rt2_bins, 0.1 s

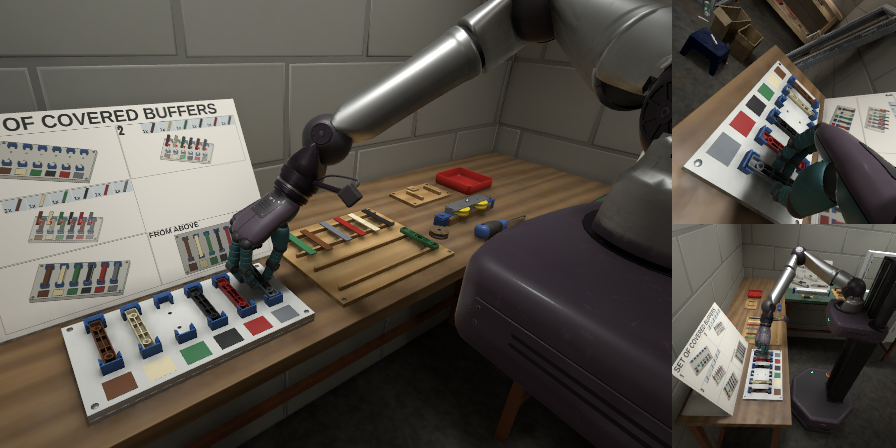R 474 205 31, 11 1 -99, -10 99 0, 10, tips 15 34 124, 24 59 125, 6 60 124, -10 43 56, -22 42 50. Base. Camera -33 405 398, 74 -50 -45, -53 -85 6

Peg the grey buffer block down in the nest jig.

0 128 128 127 127 133 128 255 128 128 128 128 128 128 128 128 128 128 128 128 128 128 128 128 128 128
